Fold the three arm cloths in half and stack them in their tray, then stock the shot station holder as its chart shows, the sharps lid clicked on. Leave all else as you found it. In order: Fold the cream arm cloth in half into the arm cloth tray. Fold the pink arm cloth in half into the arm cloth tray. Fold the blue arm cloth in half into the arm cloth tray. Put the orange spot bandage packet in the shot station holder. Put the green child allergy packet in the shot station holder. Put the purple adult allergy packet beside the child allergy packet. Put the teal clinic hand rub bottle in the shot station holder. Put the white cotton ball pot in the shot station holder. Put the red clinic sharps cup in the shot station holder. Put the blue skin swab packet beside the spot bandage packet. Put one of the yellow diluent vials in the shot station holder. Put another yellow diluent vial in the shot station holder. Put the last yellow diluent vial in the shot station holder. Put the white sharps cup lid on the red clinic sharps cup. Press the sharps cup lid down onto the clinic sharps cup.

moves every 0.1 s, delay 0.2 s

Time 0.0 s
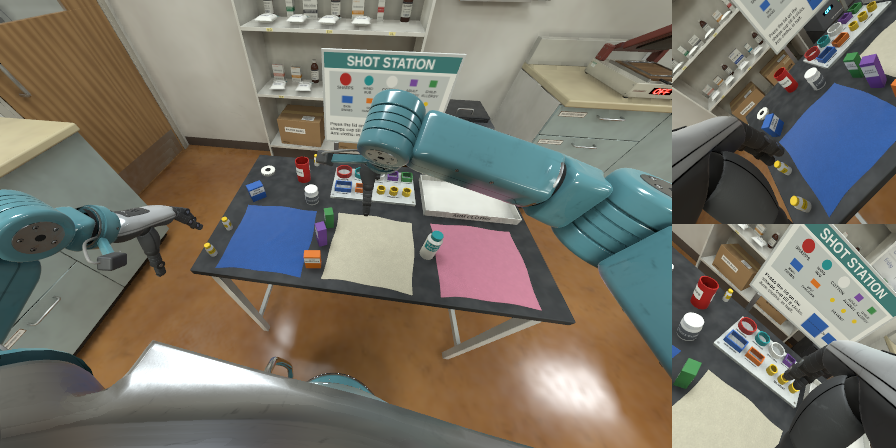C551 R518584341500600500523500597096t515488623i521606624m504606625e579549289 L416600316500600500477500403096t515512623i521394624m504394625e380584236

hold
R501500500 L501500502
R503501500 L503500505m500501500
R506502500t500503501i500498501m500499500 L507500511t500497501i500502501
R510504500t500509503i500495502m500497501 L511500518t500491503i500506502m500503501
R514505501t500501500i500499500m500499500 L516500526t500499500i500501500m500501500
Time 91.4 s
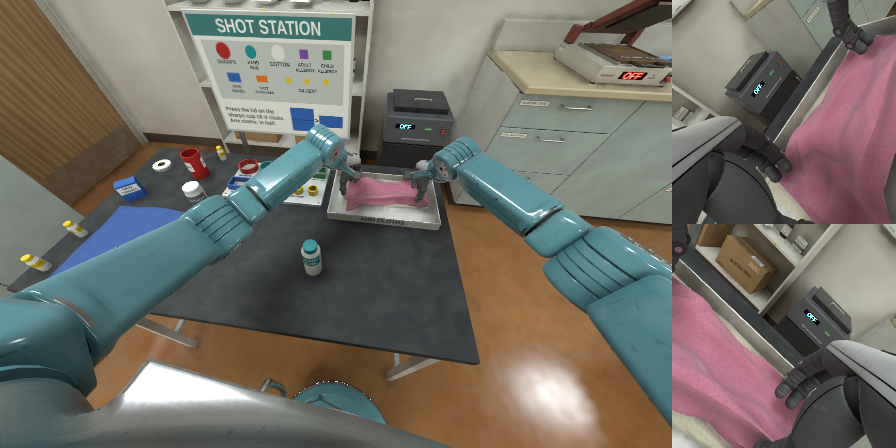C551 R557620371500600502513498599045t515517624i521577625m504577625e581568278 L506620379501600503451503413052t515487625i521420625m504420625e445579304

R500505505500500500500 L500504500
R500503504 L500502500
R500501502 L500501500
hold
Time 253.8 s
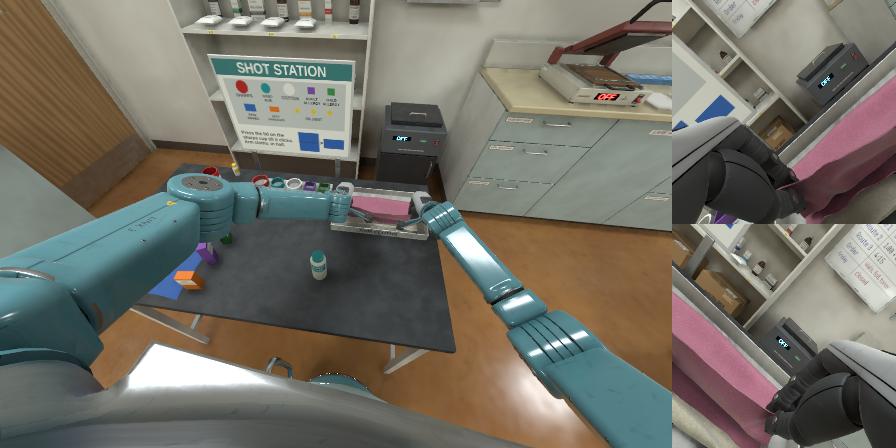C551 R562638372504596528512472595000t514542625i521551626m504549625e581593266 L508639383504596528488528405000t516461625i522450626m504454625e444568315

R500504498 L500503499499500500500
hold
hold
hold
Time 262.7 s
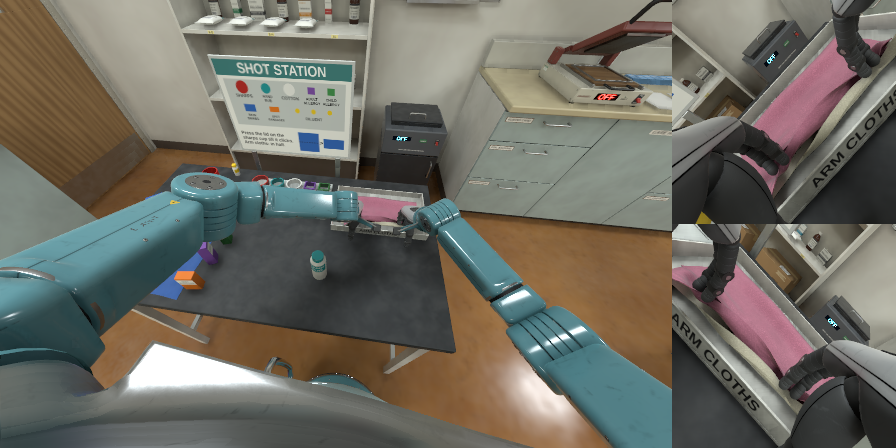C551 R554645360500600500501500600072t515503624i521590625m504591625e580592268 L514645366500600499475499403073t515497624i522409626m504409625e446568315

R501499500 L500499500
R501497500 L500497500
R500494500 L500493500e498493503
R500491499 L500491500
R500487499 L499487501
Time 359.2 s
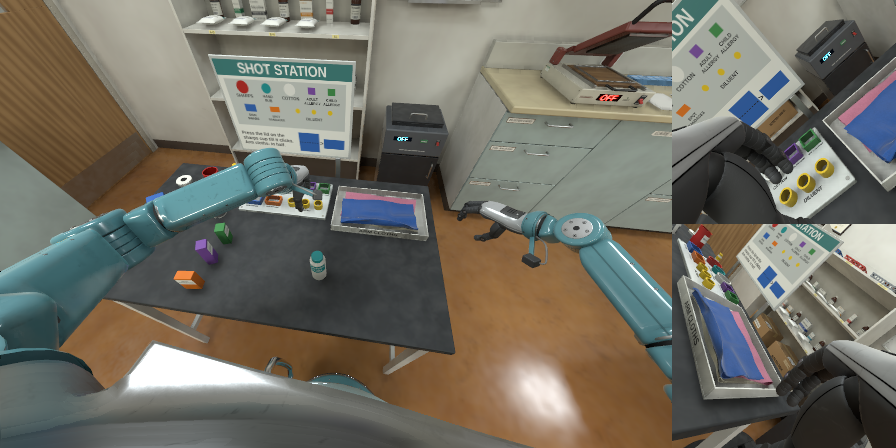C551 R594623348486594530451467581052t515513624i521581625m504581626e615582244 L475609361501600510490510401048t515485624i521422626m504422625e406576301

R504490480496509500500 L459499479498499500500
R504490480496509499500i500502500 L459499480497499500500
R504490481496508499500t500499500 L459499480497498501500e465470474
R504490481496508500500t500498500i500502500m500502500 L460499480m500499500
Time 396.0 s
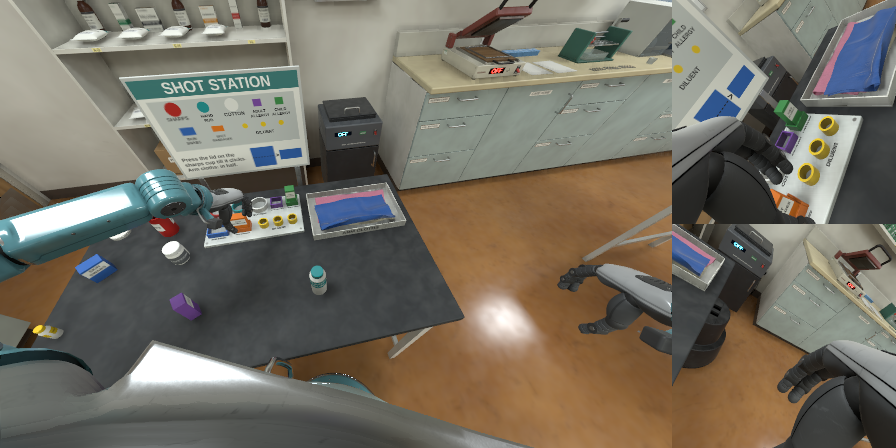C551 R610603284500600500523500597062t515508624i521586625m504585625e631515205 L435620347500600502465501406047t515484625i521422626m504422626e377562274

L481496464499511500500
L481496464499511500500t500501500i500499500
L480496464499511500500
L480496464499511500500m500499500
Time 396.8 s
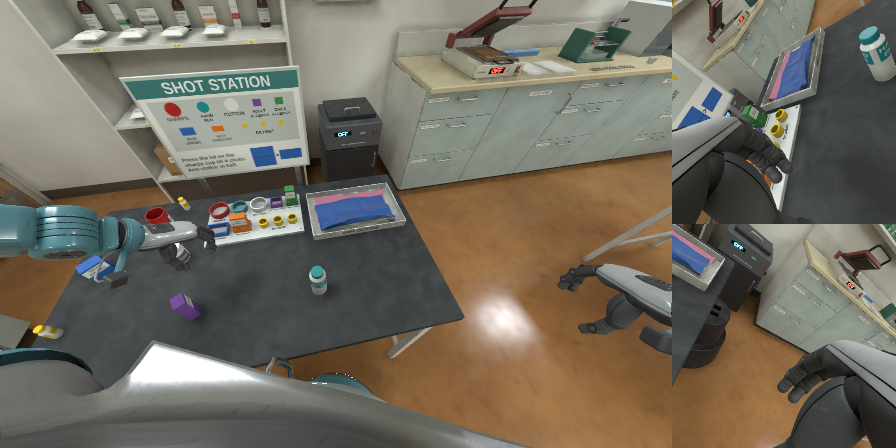C551 R610603284500600500523500597062t515508624i521586625m504585625e631515205 L418617317500600501437500422049t515485625i521421626m504421626e372517262

L485510470500509500500
L487511474499508500500
L490510479499507500500
L493509484499505500500
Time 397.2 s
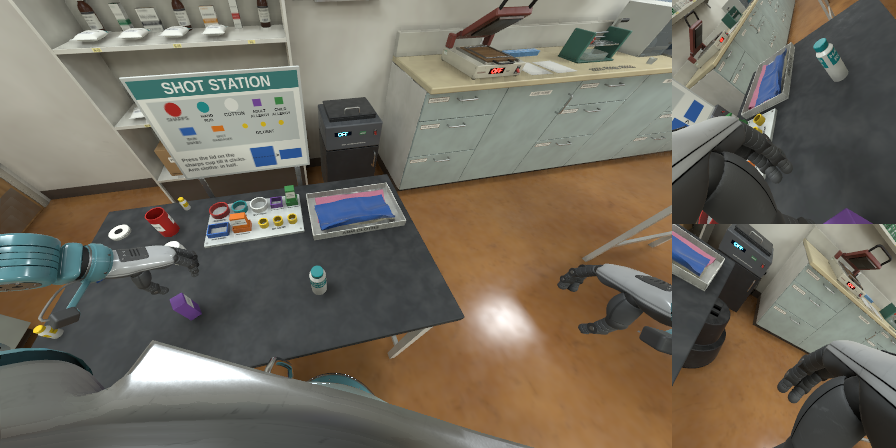C551 R610603284500600500523500597062t515508624i521586625m504585625e631515205 L412620305500600501428501431049t515485625i521421626m504421626e373512257

L495506489500503500500
L496504493500502500500
L498502497
hold
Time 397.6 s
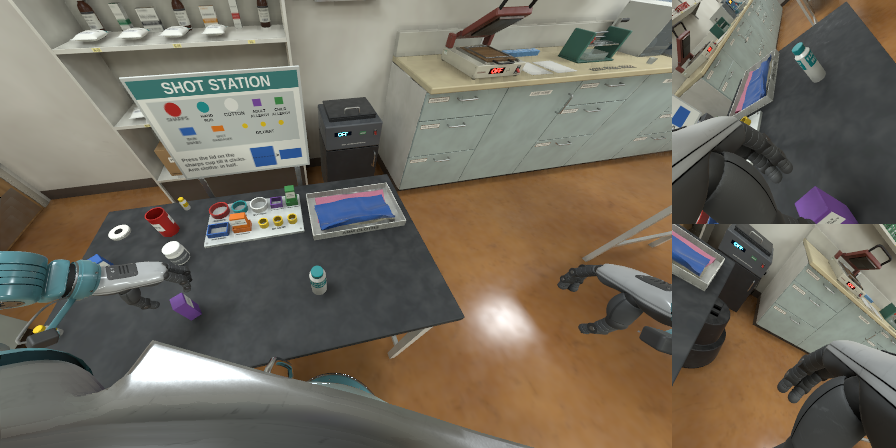C551 R610603284500600500523500597062t515508624i521586625m504585625e631515205 L409623298500600500423500437049t515485625i521421626m504421626e373512256

hold
L500502500
L500504500t500499500i500501500m500501500
L500509500
L501513500m500502499
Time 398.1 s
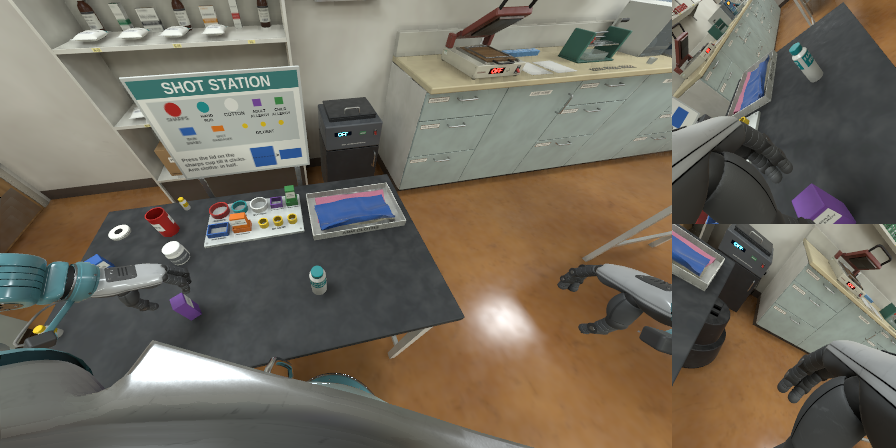C551 R610603284500600500523500597062t515508624i521586625m504585625e631515205 L408624297500600500422500437049t515485625i521421626m504421626e373512256

L500517500t500498500i500501500
L500519500t500499500
L500518500t500495499i500504499m500502500
L500515500t500498500i500502500
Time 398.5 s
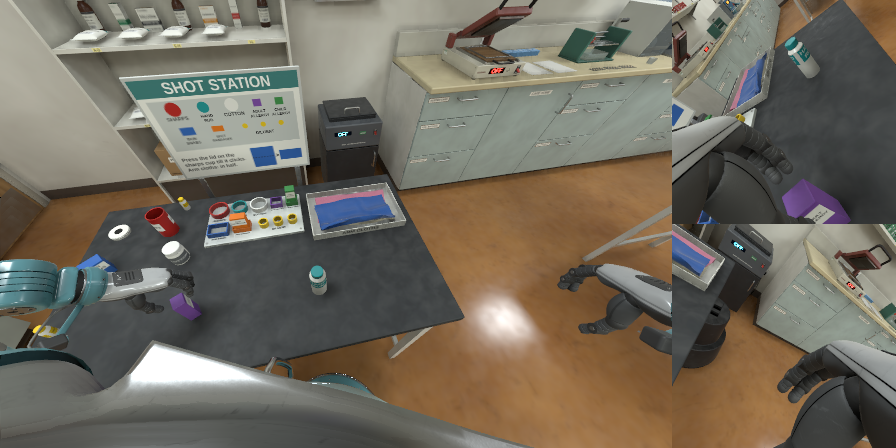C551 R610603284500600500523500597062t515508624i521586625m504585625e631515205 L408628297500600500422500437047t515485625i521422626m504422625e371518256

L500510500t500497500i500503500m500501500
L500506500t500501500i500499500
L500503500i500499500
Li500499500
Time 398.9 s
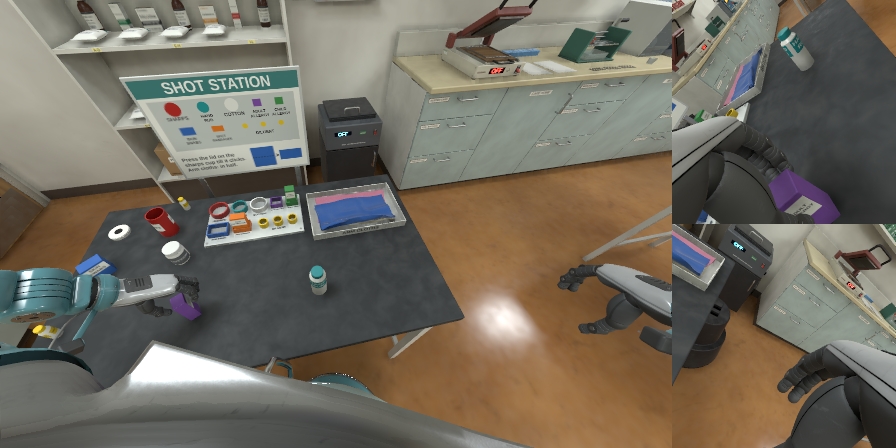C551 R610603284500600500523500597062t515508624i521586625m504585625e631515205 L408635297500600500422500437041t515481624i521425626m504424625e369524256

hold
hold
Lt500495500i500505500m500505500
hold
Lt500495500i500505500m500505500
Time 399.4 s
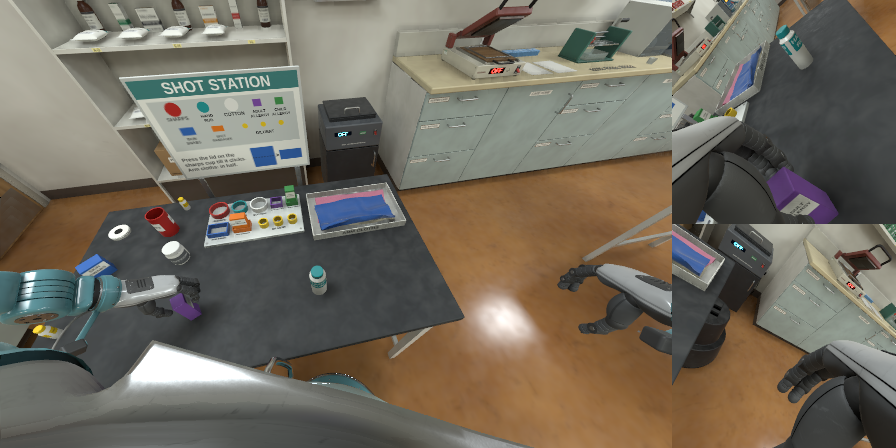C551 R610603284500600500523500597062t515508624i521586625m504585625e631515205 L408636297500600500422500437042t515482624i521424625m504424625e369525256

Lt500496500i500505500m500505500
Lt500496500i500505500m500505500
Lt500496500i500505500m500505500
Lt500496500i500505500m500505500
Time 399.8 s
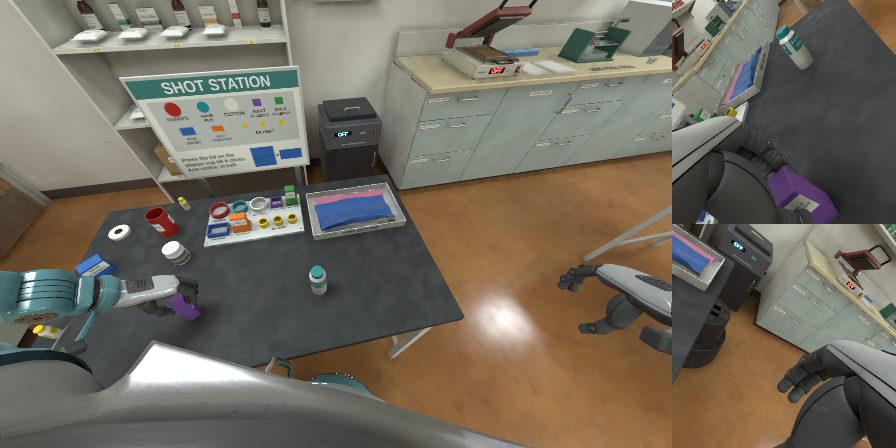C551 R610603284500600500523500597062t515508624i521586625m504585625e631515205 L408636297500600500422500437029t515476624i521432626m504432625e369525256

Lt500499500i500501500m499500500
Lt500495499i500503499m500500499
Lt501491498i500505498m500501499
Lt501491498i500506498m500503499
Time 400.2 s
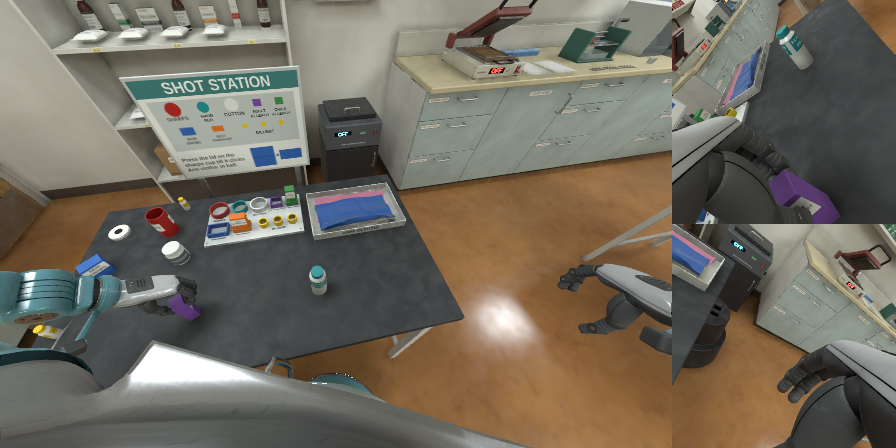C551 R610603284500600500523500597062t515508624i521586625m504585625e631515205 L408636297500600500422500437025t515475625i521435626m504435626e369525256

Lt501490498i500506498m500504499
hold
hold
L500497500
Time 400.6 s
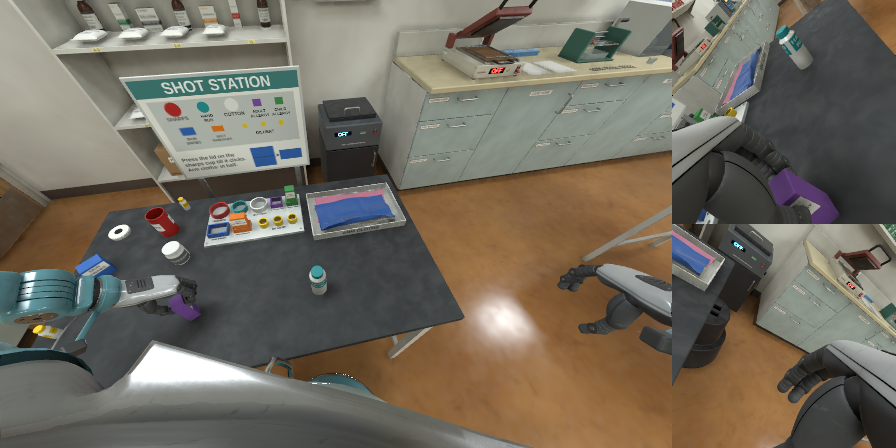C551 R610603284500600500523500597062t515508624i521586625m504585625e631515205 L408636297500600500422500437024t515473624i521435625m504435625e369525256

L500495500
L500490500
L500486501
L500481500
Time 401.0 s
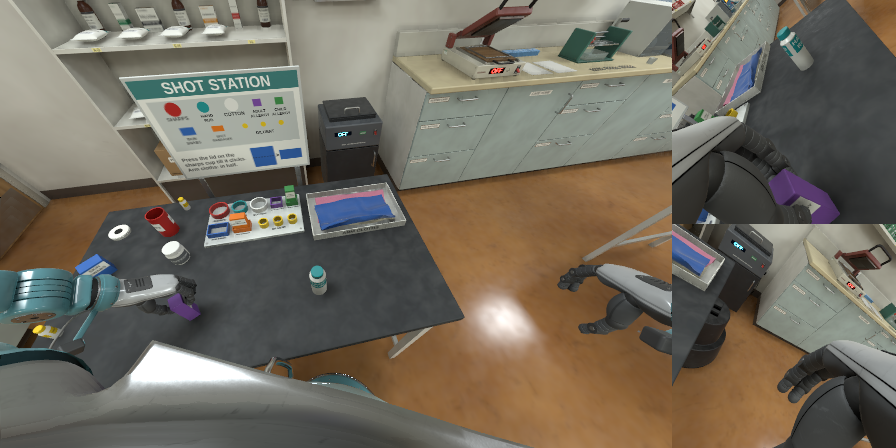C551 R610603284500600500523500597062t515508624i521586625m504585625e631515205 L408635296500600500422500437024t515473624i521435625m504435625e369524256

L500476500
L500471501
L501469502
L503471508500498500500
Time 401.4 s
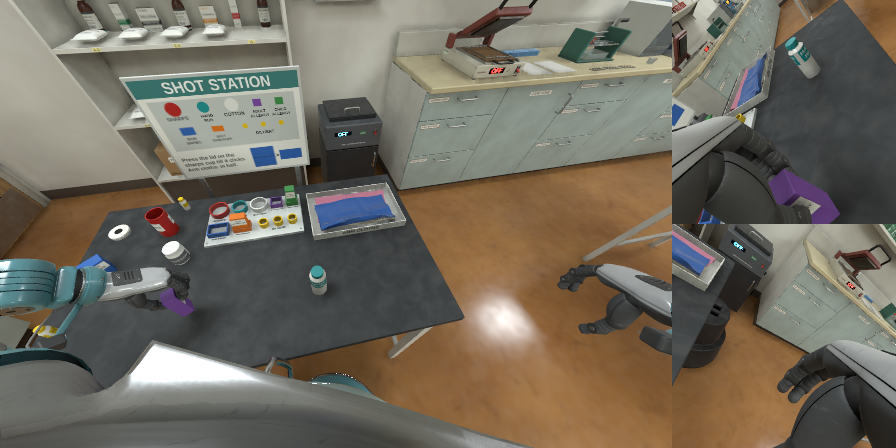C551 R610603284500600500523500597062t515508624i521586625m504585625e631515205 L408626297500600500422500437024t515473624i521435625m504435625e371516256

L506475515500495500500
L510484524500492500500
L513492531500490500500
L515497536500488500500
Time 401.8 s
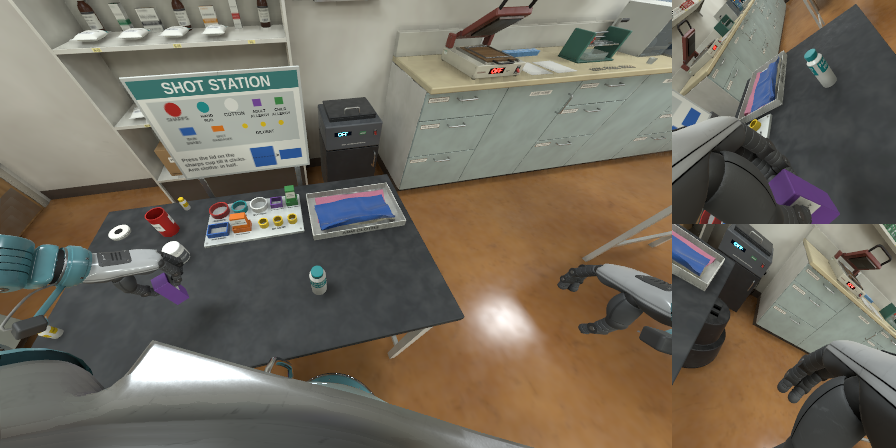C551 R610603284500600500523500597062t515508624i521586625m504585625e631515205 L410615301500600500425500434023t515473624i521435625m504435625e376505256

L515499538500487500500
L516500539500487500500
L516500539501487500500
L516499540501487500500
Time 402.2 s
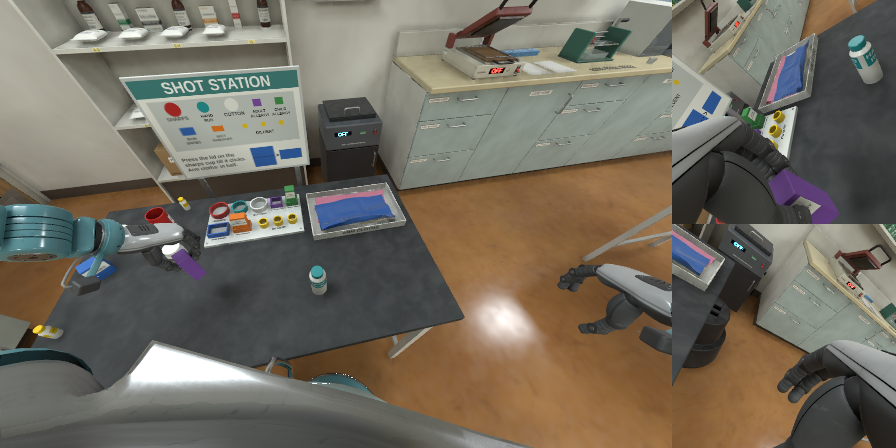C551 R610603284500600500523500597062t515508624i521586625m504585625e631515205 L416614316499600499438499422023t515473624i521435625m504435625e375508261

L516499540501487500500e492540512
L517500540501488500500e491556509
L516499540501488500500
L513499538501487500500e502596502
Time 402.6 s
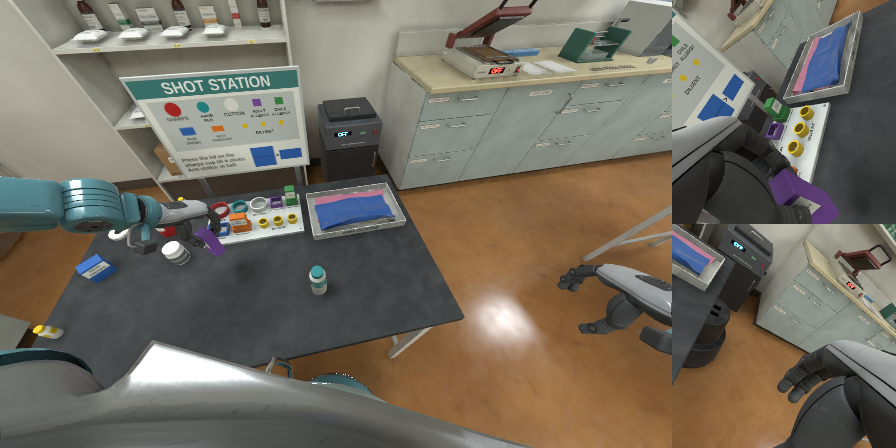C551 R610603284500600500523500597062t515508624i521586625m504585625e631515205 L423614332499600500453499412023t515473624i521435625m504435625e373521267

L513500536500487500500e515595507
L516500537501488500500
L518500539501488501500
L517500540500487501500
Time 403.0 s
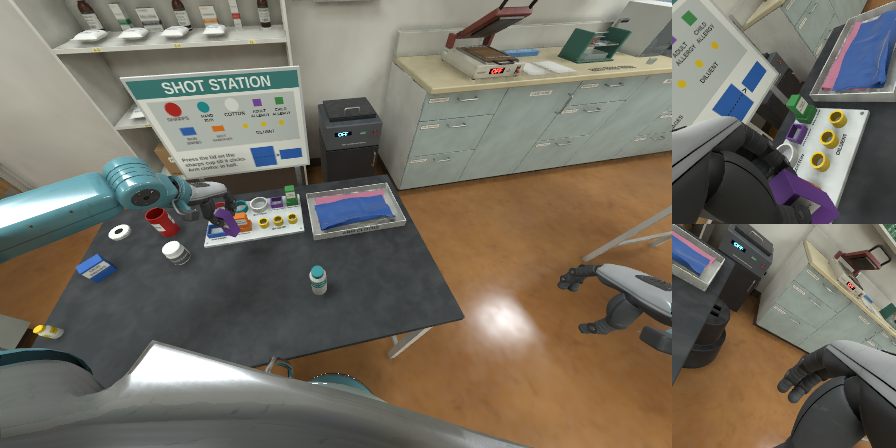C551 R610602284500600500523500597062t515508624i521586625m504585625e631515205 L428614346500600499468499405023t515473624i521435625m504435625e373557269

L517499539500487501500
L516499539501487501500
L516500539501487501500
L516500540501487501500
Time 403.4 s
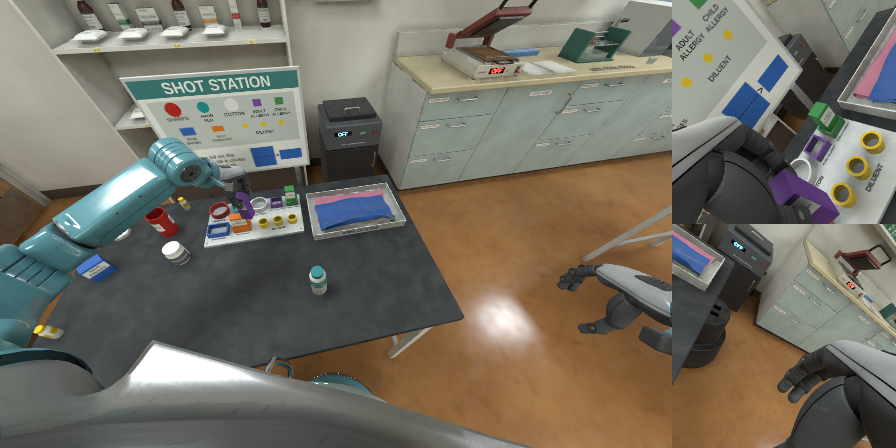C551 R610603284500600500523500597062t515508624i521586625m504585625e631515205 L436614364500600499488498401023t515473624i521435625m504435625e388575282

L517500539501487500500
L516501538501488500500
L515502536501488501500
L511507530501490501500
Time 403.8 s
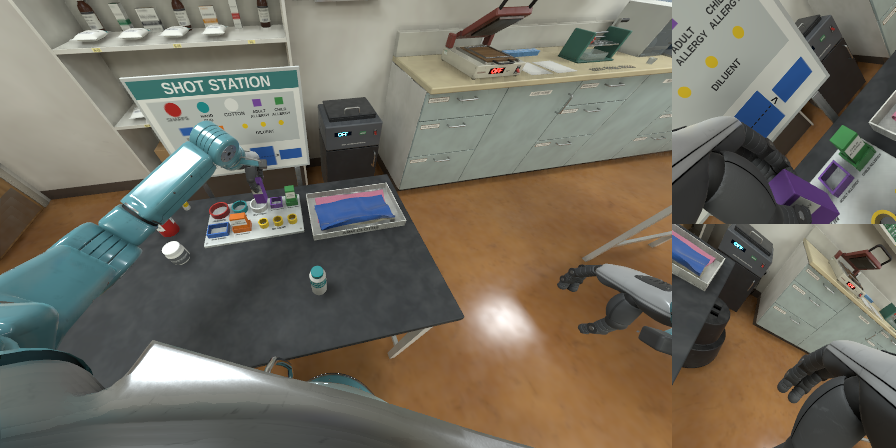C551 R610603284500600500523500597062t515508624i521586625m504585625e631515205 L443614381500600498507498400023t515473624i521435625m504435625e404580295

L508514522501493501500
L504518514501496500500
L502520507501497500500
L500519503
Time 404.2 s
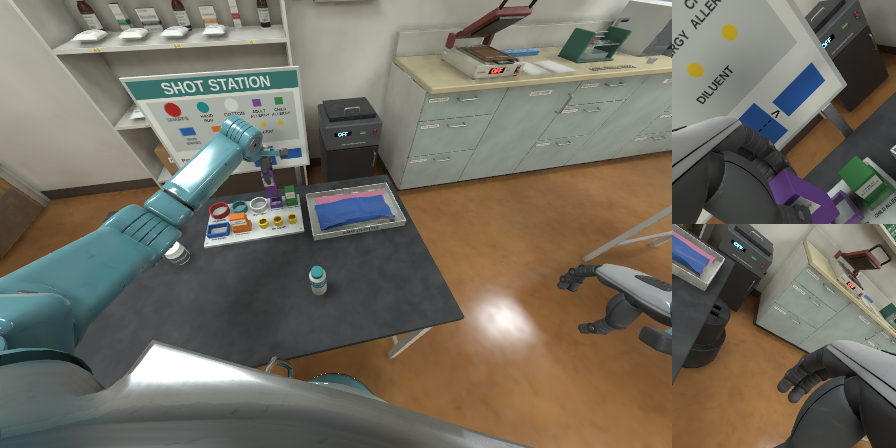C551 R610603284500600500523500597062t515508624i521586625m504585625e631515205 L448617391499600498518499402023t515473624i521435625m504435625e418579304

L500517501
L499512500
L500508500
L500504500
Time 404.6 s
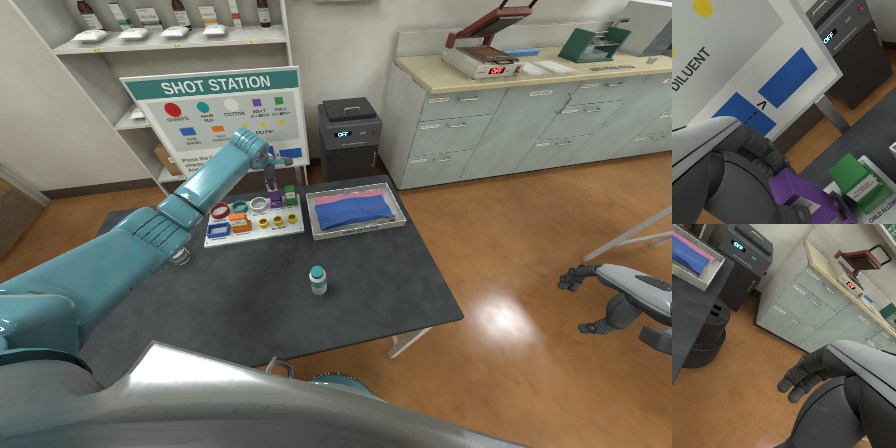C551 R610603284500600500523500597062t515508624i521586625m504585625e631515205 L448625393499600499521499402023t515473624i521435625m504435625e422581304

hold
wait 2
L500500500
L500501501499501501500
L500502501499501502500
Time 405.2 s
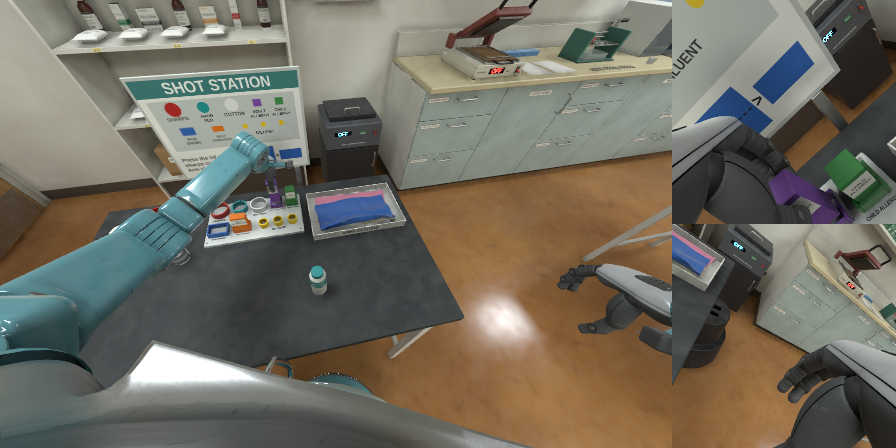C551 R610603284500600500523500597062t515508624i521586625m504585625e631515205 L448627393499600499521499402023t515473624i521435625m504435625e422581304

L501502501
L501502500
L500502500
L500503500
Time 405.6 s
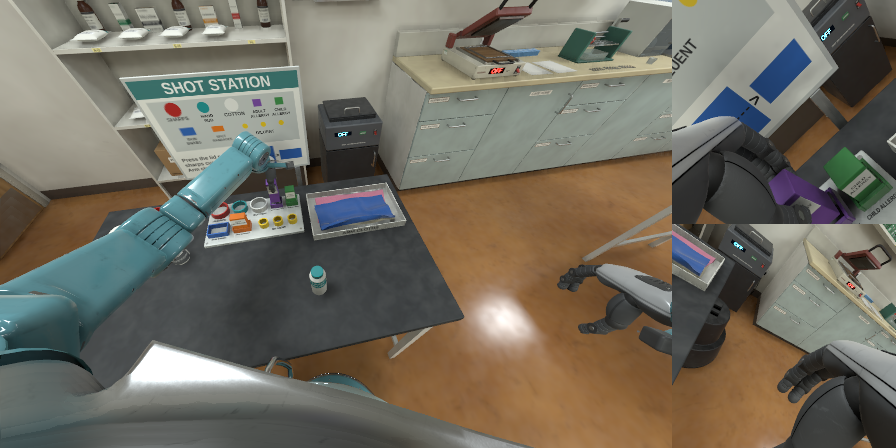C551 R610603284500600500523500597062t515508624i521586625m504585625e631515205 L448627393497600498520499402023t515473624i521435625m504435625e423581304

L500503500
L500503500
hold
L500502500
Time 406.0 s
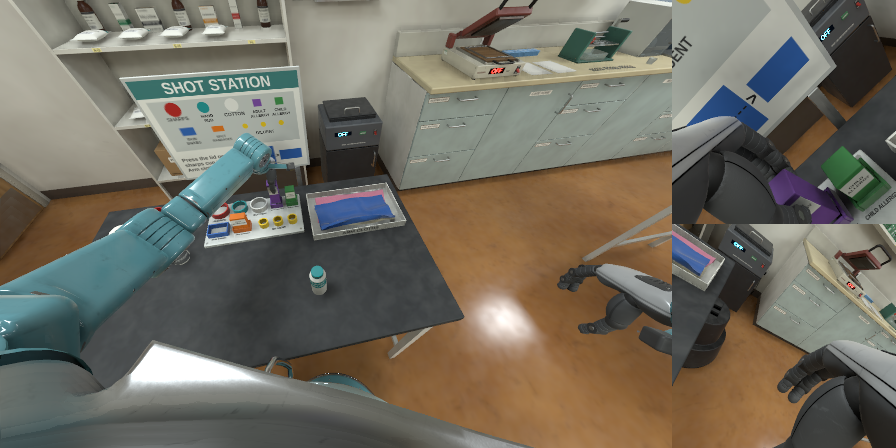C551 R610603284500600500523500597062t515508624i521586625m504585625e631515205 L448628394497600498520499402023t515473624i521435625m504435625e423581304

L500502500
L500503500
L500504500
L500505500t500490497i499505499m501503499
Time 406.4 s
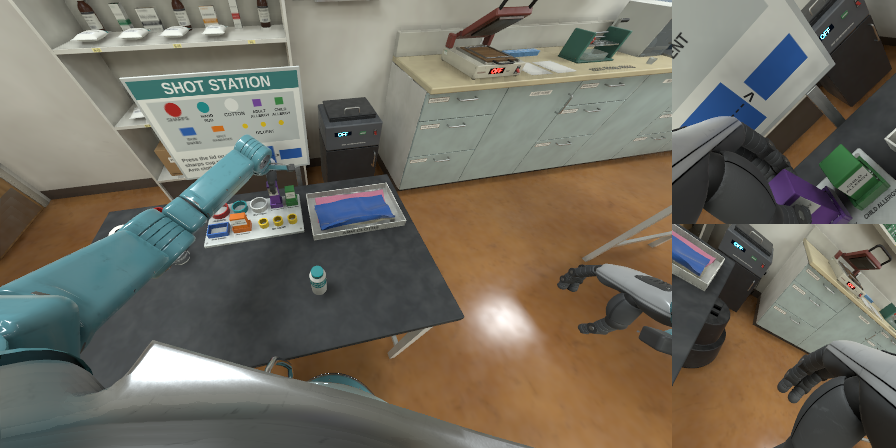C551 R610603284500600500523500597062t515508624i521586625m504585625e631515205 L448629394497600498520499402023t515473624i521435625m504435625e423582304

L500505500
L500505500
L500504499
L500503499
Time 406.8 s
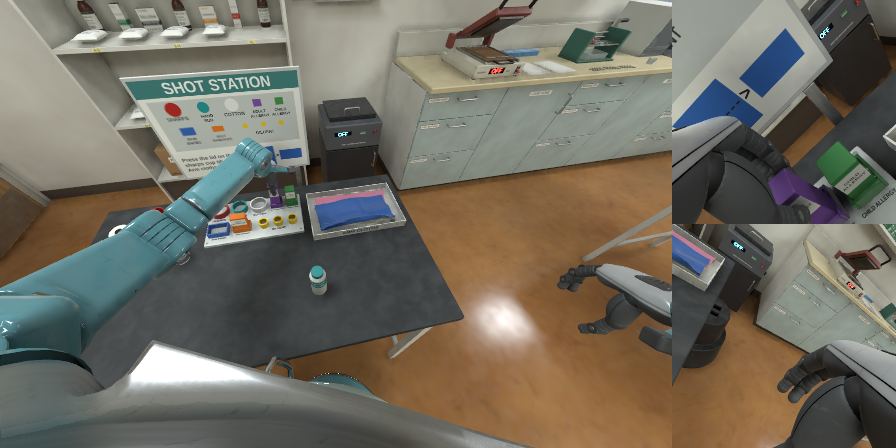C551 R610603284500600500523500597062t515508624i521586625m504585625e631515205 L448631394497600498520499402023t515473624i521435625m504434625e424582304

L500502500
L500502500
L500502500
L500502500
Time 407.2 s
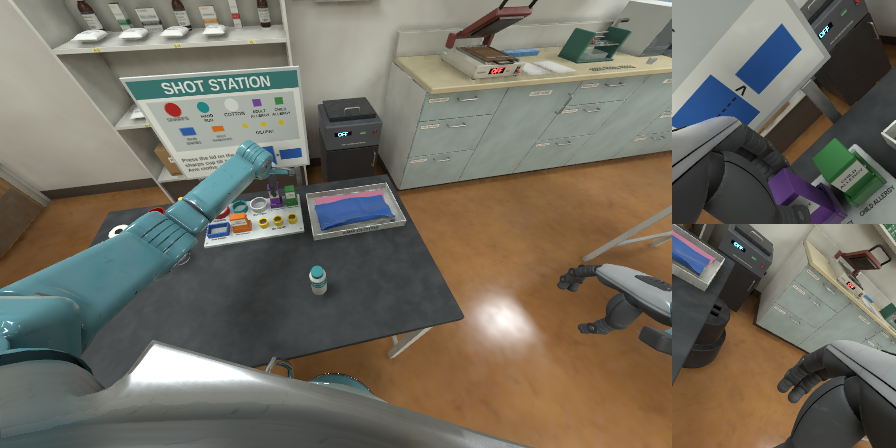C551 R610603284500600500523500597062t515508624i521586625m504585625e631515205 L448633393497600498520499402023t515473624i521434625m505434625e424583303

L500502500
L500502500
hold
hold
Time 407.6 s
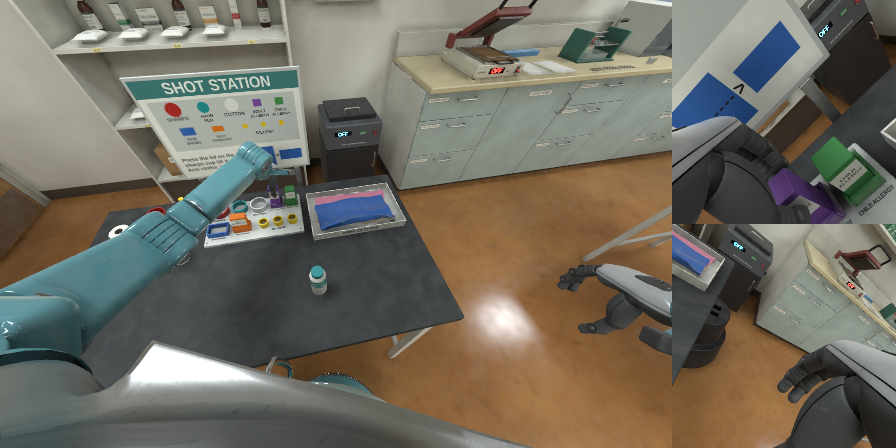C551 R610603284500600500523500597062t515508624i521586625m504585625e631515205 L448633394497600498520499402023t515473624i521434625m505434625e424583303

Lt500495499i500504499m500502499
Lt500499500i500501500m500501500
Lt500501500i500499500m500499500
Lt500501500i500498500m500498500
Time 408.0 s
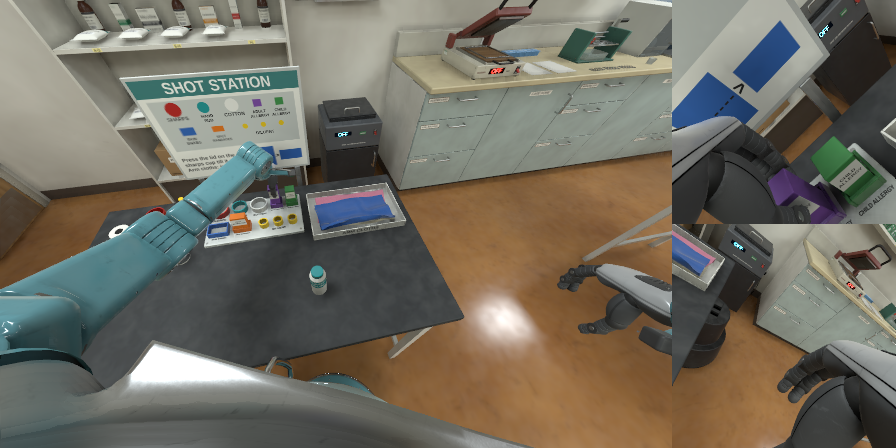C551 R610603285500600500523500597062t515508624i521586625m504585625e631515205 L448633394497600498520499402024t515474624i521435625m505434625e424583304

Lt500501500i500497500m500497500
Lt500502500i500497500m500497500
Lt500506500i500493500m500493500
Lt501506500
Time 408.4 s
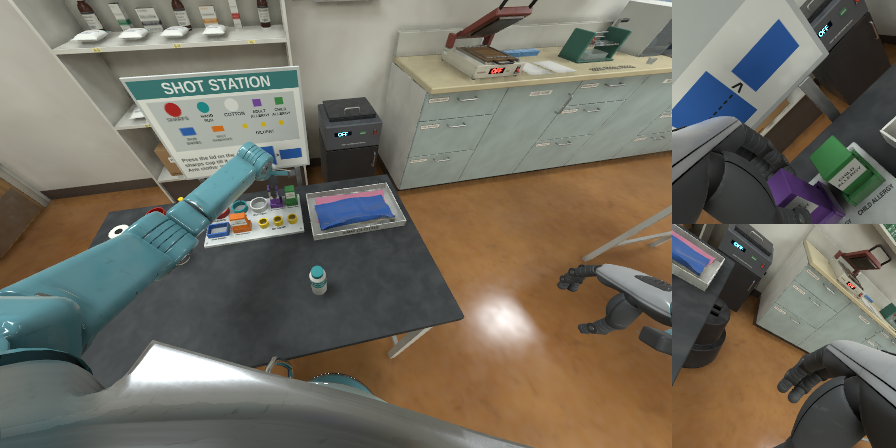C551 R610603284500600500523500597062t515508624i521586625m504585625e631515205 L448634393497600498520499402028t515475624i521432625m505432625e424583303

hold
hold
hold
hold
L500497500
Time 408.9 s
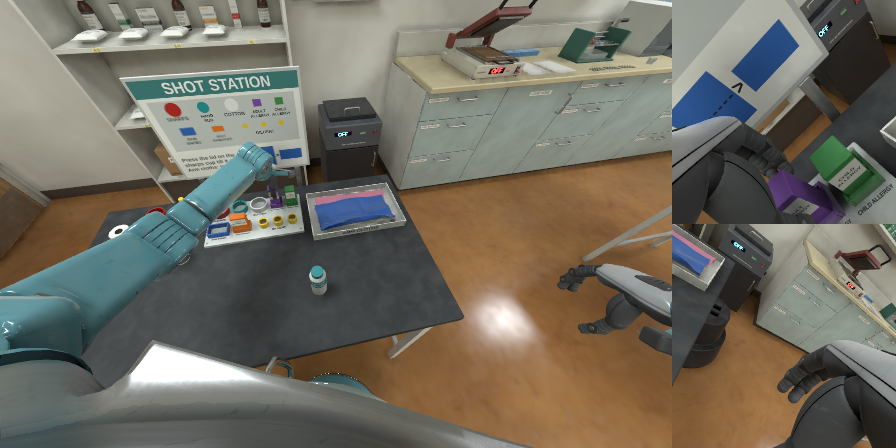C551 R610603284500600500523500597062t515508624i521586625m504585625e631515205 L448634394497600498520499402041t515481624i521426625m505425625e424583303

L500494500t500501500i500499500m499499500
L500488500
L500483499t500502500i500498500m500498500
L501480497
L504479492500501500500t500502500i500498500m500498500
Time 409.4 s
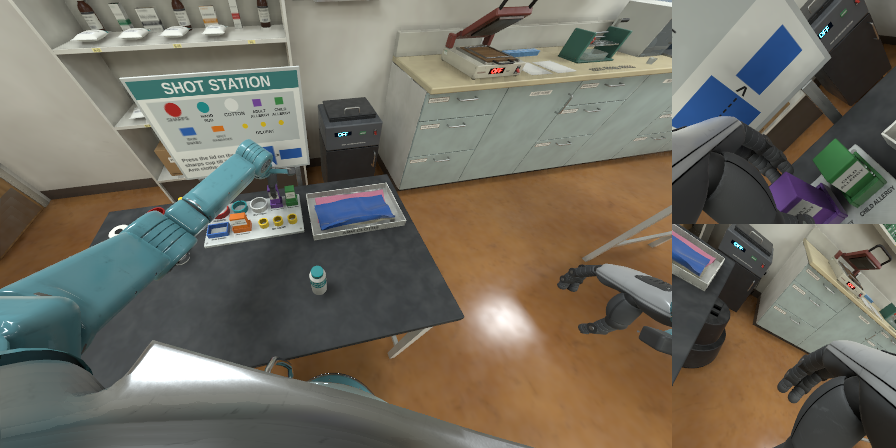C551 R610603284500600500523500597062t515508624i521586625m504585625e631515205 L448631393497600498520499402042t515482624i521425625m504425625e424582304

L509482483500503500500e486501495
L514488474500504500500t500502500i500498500m500498500e484505491
L517493467499504499500
L519494464499504499500t500502500i500497500m500498500
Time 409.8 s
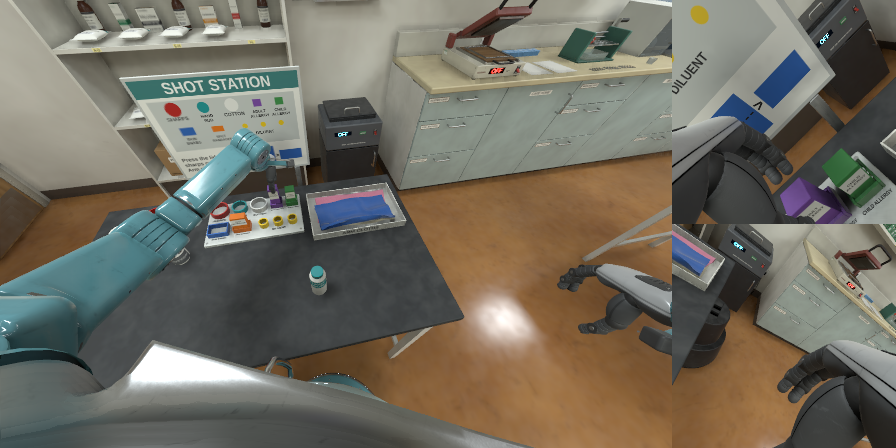C551 R610603284500600500523500597062t515508624i521586625m504585625e631515205 L450623390497600499518499402046t515484624i521423625m504422625e420582303

L519495463500504500500t500502500
L519496463500505500500t500503500i500498500m500498500
L520496463499505499500
L519496463499505499500t500502500i500498500m500498500
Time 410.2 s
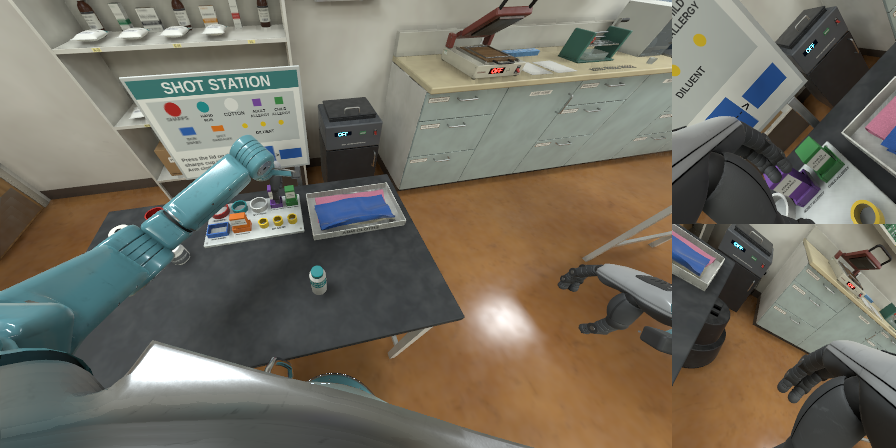C551 R610602284500600500523500597062t515508624i521586625m504585625e631515205 L457620377498600499513499401050t515485624i521421625m504421625e414585297

L519496463500505499500m500498500
L519496463500504500500t500502500i500498500m500498500
L520496463499504500500i500498500m500498500
L520496463499505499500t500502500i500498500m500498500e500505494
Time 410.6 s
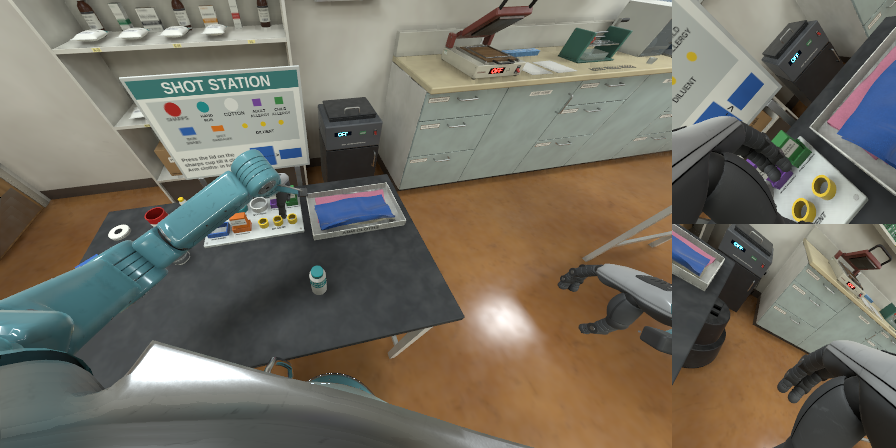C551 R610603284500600500523500597062t515508624i521586625m504585625e631515205 L466618360499600500505500400055t515488624i521418625m504418625e411589292

L520496463500505499500t500502500i500498500m500498500
L519495464500505500500t500502500i500498500m500498500
L519496463499505500500t500502500i500498500m500498500
L519497463499505500500t500502500i500498500m500498500
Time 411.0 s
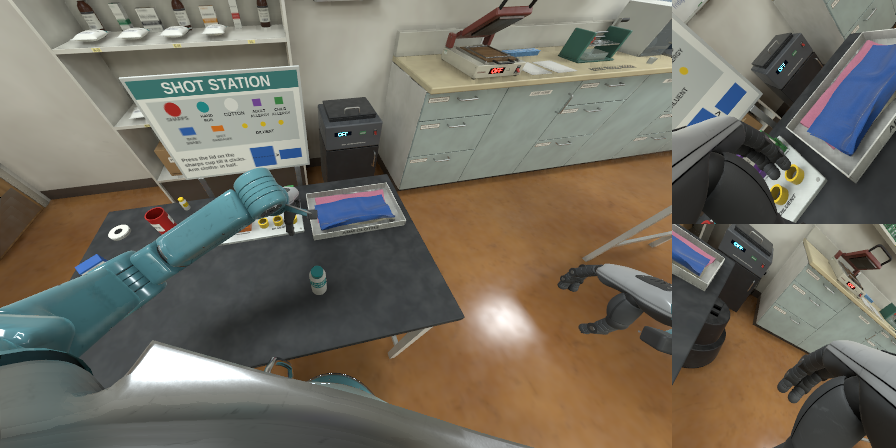C551 R610603284500600500523500597062t515508624i521586625m504585625e631515205 L474616344499600500499500400059t515490624i521416625m504416625e411592289

L519500464500504499500t500502500
L519504466500504499500i500499500m500499500
L517508469500504500500i500499500m500499500
L515510474499503500500t500501500
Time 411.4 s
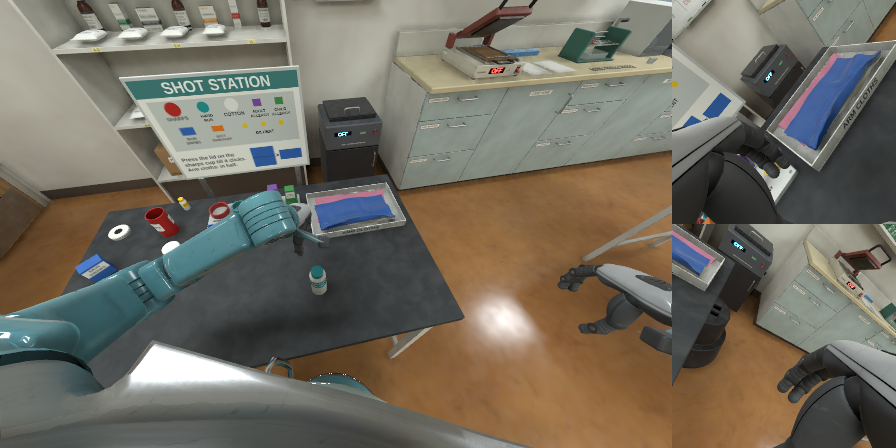C551 R610603284500600500523500597062t515508624i521586625m504585625e631515205 L481615330499600500492500400063t515492624i521414625m504414625e415596286

L512510479499502500500
L509508483500502500500
L506506488
L504503493500501500500e501500500
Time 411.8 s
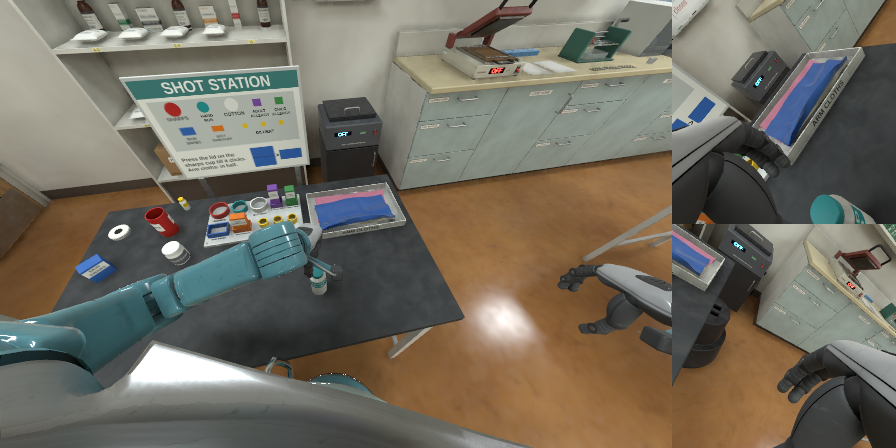C551 R610603284500600500523500597062t515508624i521586625m504585625e631515205 L488619317500600500487500401065t515493624i521413625m504413625e419600282

L502502497
hold
hold
hold
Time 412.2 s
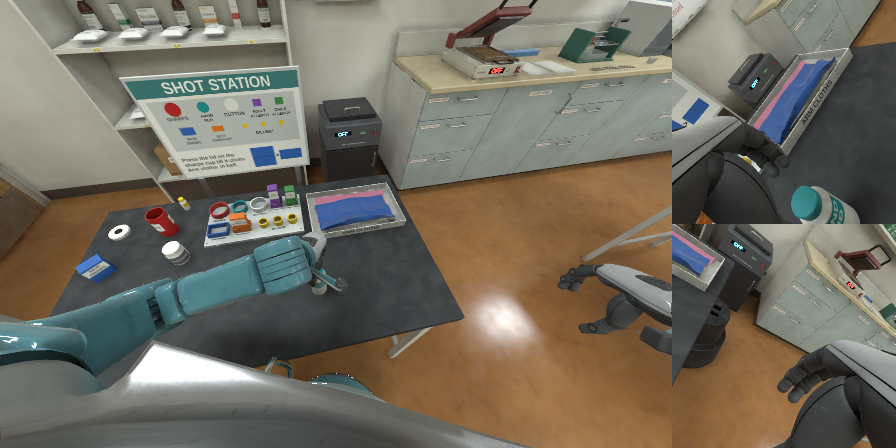C551 R610603284500600500523500597062t515508624i521586625m504585625e631515205 L490621314500600500486500401065t515493624i521413625m504413625e420601282

L500502500
L500505500t500499500i500501500m500501500
L500510500
L500514500t500498500i500502500m500502500
L500519500t501495500i500502500
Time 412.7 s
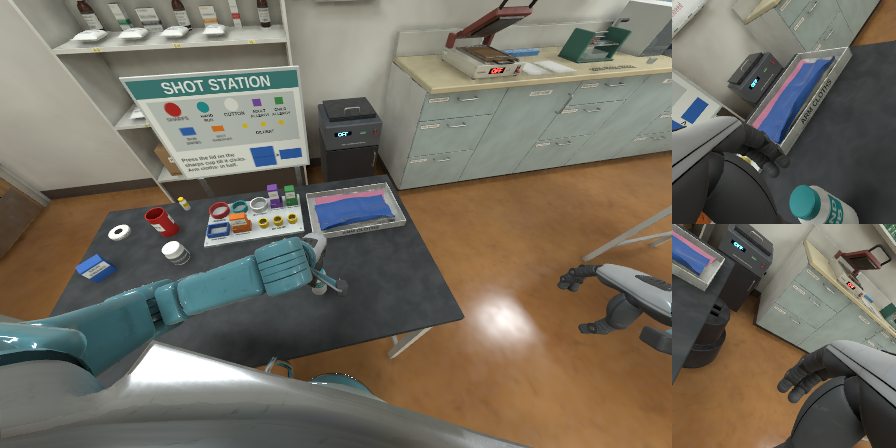C551 R610603284500600500523500597062t515508624i521586625m504585625e631515205 L490622314500600500486500401065t515493624i521413625m504413625e419601281

L500522500t500498500m500502500
L500521500t500497500i500502500
L500517500t500493500i500505500m500503500
L500512500t500500501i500501500m500501500
